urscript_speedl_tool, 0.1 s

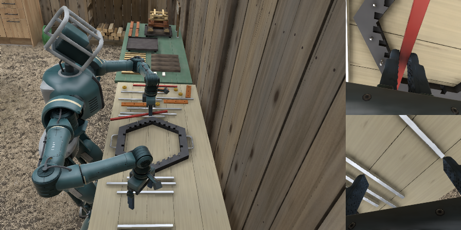R -59 896 687, -1 100 0, -52 -1 -86, 110. L -59 904 1250, 0 100 0, 6 0 -100, 14. Base. Camera 1037, 4 59 81, 100 -7 0

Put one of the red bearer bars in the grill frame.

speedl(in_tool([0.000, 0.000, 0.000, 0.00, 0.00, 0.00]), a=5) # right
rq_move(0) # right
speedl(in_tool([0.016, 0.233, -0.001, 0.00, 0.00, 0.00]), a=5) # left
rq_move(255) # left
set_base([0.000, 0.000, 0.00])
